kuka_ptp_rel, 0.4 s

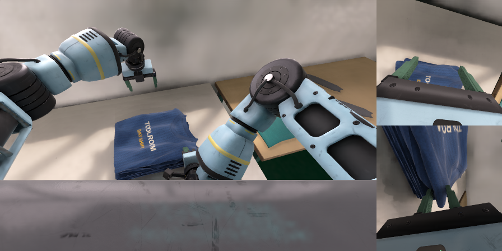R joints 100 -7 -142 118 -164 86 53, 366 8 893, 80 20 -57, 55 14 82, 32. L joints 95 22 -90 60 -104 79 -126, 638 203 1022, 24 7 -97, 26 -96 0, 99. Torso joints 513. Base. Head 0 52. Camera 93 0 1431, 62 0 -79, 0 -100 0

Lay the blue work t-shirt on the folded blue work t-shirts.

R: PTP_REL {A1 0.01, A2 -0.03, A3 0.04, A4 0.01, A5 0.05, A6 0.03, A7 -0.03}
R: GRIP(22.2)
